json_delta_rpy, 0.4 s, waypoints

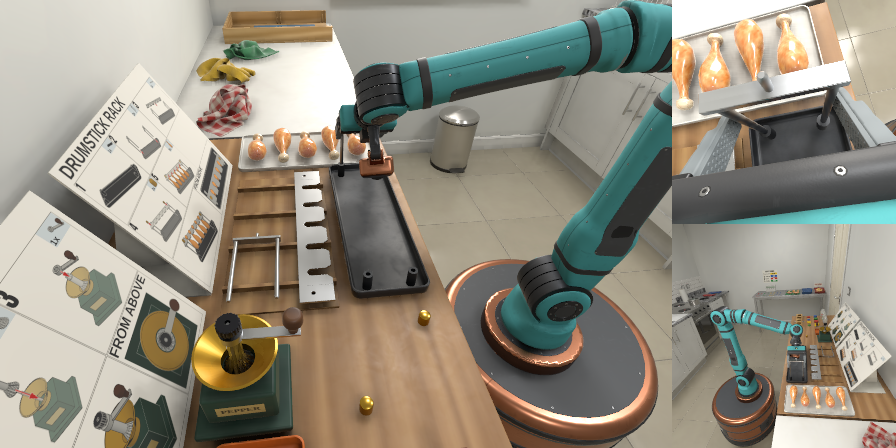R 482 -325 983, -15 -71 -69, -98 21 -1, 87. Camera 798 410 1394, -25 -71 -65, -95 33 1

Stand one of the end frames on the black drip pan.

{"arm": {"position": {"x": 0.1, "y": -0.3, "z": -15.5}, "rotation": {"roll": 0.2, "pitch": 0.1, "yaw": 0.0}, "grip": 0.70}}
